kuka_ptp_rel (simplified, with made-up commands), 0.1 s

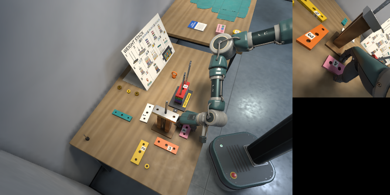R joints 57 28 -102 91 24 -86 116, 507 -104 20, -4 -9 -100, 81 -58 2, 54, tips 15 3 124, 21 71 125, 4 72 125, -10 41 57, -21 38 54. Torso joints 765. Base. Camera 739 251 868, -6 -56 -82, -99 15 -4

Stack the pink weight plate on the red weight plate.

PTP_REL {A1 -0.07, A2 -0.05, A3 0.00, A4 -0.18, A5 -0.04, A6 0.13, A7 -0.02}
